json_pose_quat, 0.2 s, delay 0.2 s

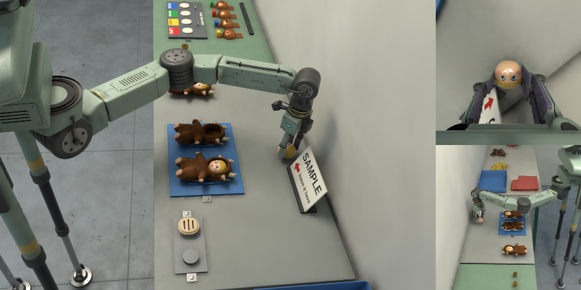R 861 25 40, 0 0 -100, 83 56 0, 50. Base. Camera 368 -728 899, 23 66 -71, 97 -24 8
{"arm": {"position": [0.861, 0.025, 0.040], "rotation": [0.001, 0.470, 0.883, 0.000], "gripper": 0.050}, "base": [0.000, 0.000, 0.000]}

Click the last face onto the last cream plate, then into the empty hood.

{"arm": {"position": [0.804, -0.009, 0.110], "rotation": [0.000, 0.408, 0.913, 0.000], "gripper": 0.041}}
